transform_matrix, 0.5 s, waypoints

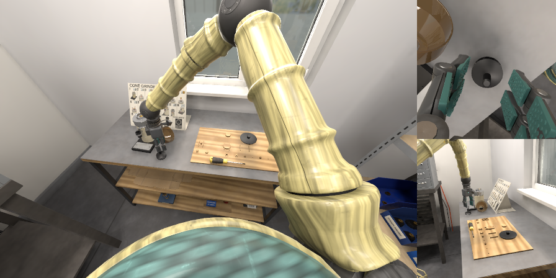R 717 101 93, 1 3 -100, -100 -7 -2, 53. Camera 129 -20 666, 69 -18 -70, -26 -97 0
matrix: 0.070 -0.997 0.015 0.717 -0.997 -0.069 0.033 0.101 -0.032 -0.017 -0.999 0.093; gripper: 0.053

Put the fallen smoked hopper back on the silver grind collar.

matrix: -0.226 -0.966 0.124 0.780 -0.865 0.258 0.431 0.051 -0.448 -0.010 -0.894 0.114; gripper: 0.112
